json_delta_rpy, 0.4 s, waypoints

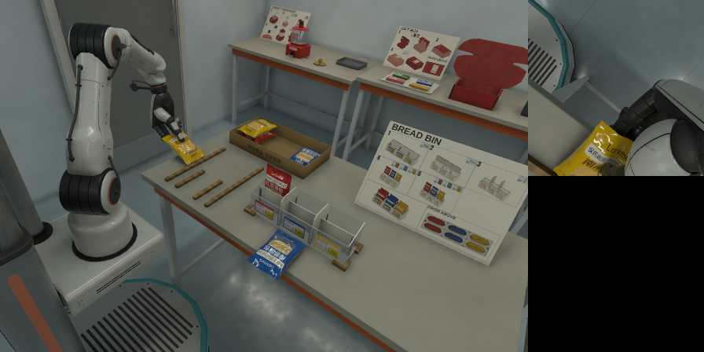R 500 203 54, 4 -82 -58, -3 58 -82, 15, tips 21 45 178, 34 80 179, 9 82 179, -14 58 92, -30 56 83. Base. Camera -212 -718 723, 67 46 -59, 61 -79 7

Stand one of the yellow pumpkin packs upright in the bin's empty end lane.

{"arm": {"position": {"x": 1.8, "y": -26.8, "z": 72.8}, "rotation": {"roll": 20.1, "pitch": 0.2, "yaw": -2.4}, "grip": 0.00, "thumb": {"thumb_x": 1.1, "thumb_y": 5.6, "thumb_z": -1.2}, "index": {"index_x": -0.3, "index_y": -3.2, "index_z": -1.3}, "middle": {"middle_x": -0.1, "middle_y": -2.4, "middle_z": -0.9}, "ring": {"ring_x": 0.0, "ring_y": 0.0, "ring_z": 0.4}, "little": {"little_x": 0.9, "little_y": 0.1, "little_z": -0.8}}}
